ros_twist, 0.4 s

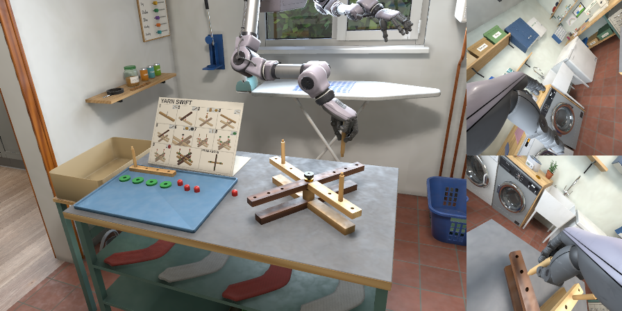R 486 -423 211, 0 0 -100, 97 23 0, 6, tips 15 37 123, 21 58 124, 5 57 125, -12 42 56, -28 40 51. L 419 317 436, 42 2 -91, -80 47 -36, 96, tips 15 12 123, 26 -105 124, 5 -106 125, -16 -106 122, -40 -102 103. Base. Camera 926 -1553 691, -57 71 -41, 79 60 -7

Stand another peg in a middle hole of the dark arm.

right_twist: {linear: {x: 0.018, y: 0.021, z: -0.031}, angular: {x: 0.00, y: 0.00, z: 0.03}}
right_gripper: {position: 0.000}
right_thumb: {thumb_x: 0.000, thumb_y: 0.000, thumb_z: 0.000}
right_index: {index_x: 0.000, index_y: 0.000, index_z: 0.000}
right_middle: {middle_x: 0.000, middle_y: 0.000, middle_z: 0.000}
right_ring: {ring_x: 0.000, ring_y: 0.000, ring_z: 0.000}
right_little: {little_x: 0.000, little_y: 0.000, little_z: 0.000}
left_twist: {linear: {x: 0.000, y: 0.000, z: 0.000}, angular: {x: 0.00, y: 0.00, z: 0.00}}
left_gripper: {position: 0.096}
left_thumb: {thumb_x: 0.000, thumb_y: 0.000, thumb_z: 0.000}
left_index: {index_x: 0.000, index_y: 0.000, index_z: 0.000}
left_middle: {middle_x: 0.000, middle_y: 0.000, middle_z: 0.000}
left_ring: {ring_x: 0.000, ring_y: 0.000, ring_z: 0.000}
left_little: {little_x: 0.000, little_y: 0.000, little_z: 0.000}
cmd_vel: {linear: {x: 0.001, y: 0.000}, angular: {z: 0.001}}
